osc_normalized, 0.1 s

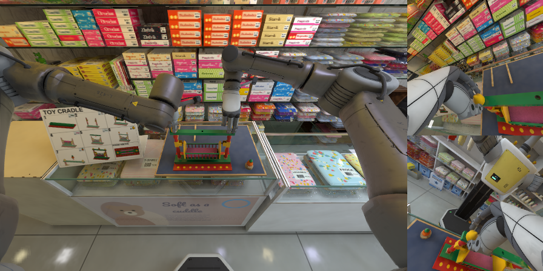R 576 -114 1119, 0 0 -100, -99 15 0, 22, tips 15 30 134, 26 68 136, 7 68 135, -11 44 71. L 578 129 1119, 0 0 -100, -89 -45 0, 22, tips 15 -31 134, 26 -71 135, 7 -68 135, -11 -44 72. Base. Head 0 43. Camera 140 0 1484, 73 0 -68, 0 -100 0

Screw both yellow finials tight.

[0.000, 0.000, 0.000, 0.000, 0.000, 0.000, 0.64, 0.002, 0.018, -0.003, 0.000, -0.010, -0.003, 0.000, 0.000, 0.000, 0.000, 0.000, 0.000, 0.000, 0.000, 0.000, 0.000, 0.000, 0.000, 0.86, 0.000, 0.000, 0.000, 0.000, 0.000, 0.000, 0.000, 0.000, 0.000, 0.000, 0.000, 0.000, 0.000, 0.000, 0.000, 0.000, 0.000]
